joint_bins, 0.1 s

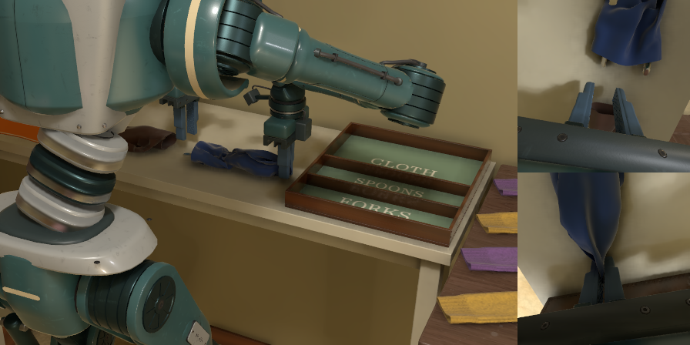R joints 55 50 -80 113 63 -83 -24, 380 -200 19, 0 -1 -100, 100 -6 0, 5. L joints 72 20 -94 94 73 -82 -26, 425 36 42, -1 0 -100, -98 20 1, 26. Torso joints 376. Base. Camera -886 -650 719, 82 33 -46, 38 -93 1

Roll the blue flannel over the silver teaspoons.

128 128 128 128 128 128 128 0 129 129 129 130 128 127 130 70 128 128 128 128
